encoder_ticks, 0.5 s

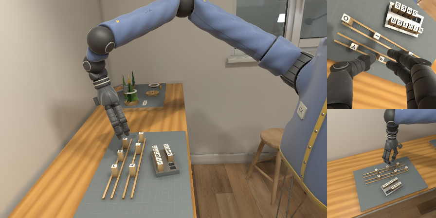R joints 125 21 -126 88 -70 49 37, 785 -96 140, -26 12 -96, -40 89 22, 23, tips 0 -24 177, 15 22 178, -15 22 179. Torso joints 489. Base. Camera 558 710 543, 7 -93 -37, -100 -5 -6
3468,2281,617,3050,1248,2610,2468,23,0,-24,177,15,22,178,-15,22,179,489,0,0,2048

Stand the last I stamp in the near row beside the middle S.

3479,2322,624,3118,1263,2584,2503,23,0,-24,176,15,21,178,-15,22,179,490,0,0,2048
